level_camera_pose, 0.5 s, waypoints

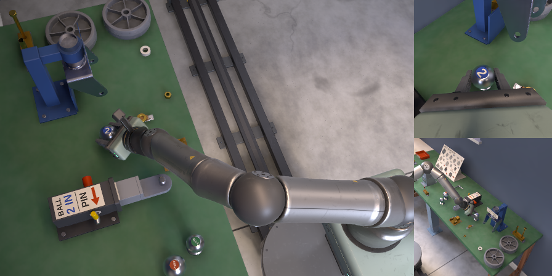R -204 1197 549, -65 64 40, 52 0 85, 49. Base. Camera 1239, 5 91 41, 100 -6 0
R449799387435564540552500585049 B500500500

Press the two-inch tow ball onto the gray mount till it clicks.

R454780382430564533543500590039
